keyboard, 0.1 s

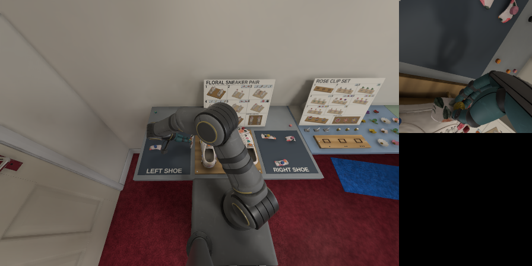R -58 617 366, 88 47 -2, -35 68 65, 10, tips 12 27 105, 21 49 106, 5 50 105. Base. Head 0 56. Camera 1535, 0 83 56, 100 0 0

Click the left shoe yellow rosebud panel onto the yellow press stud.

> d5 f7 w2 k2 q1 x10
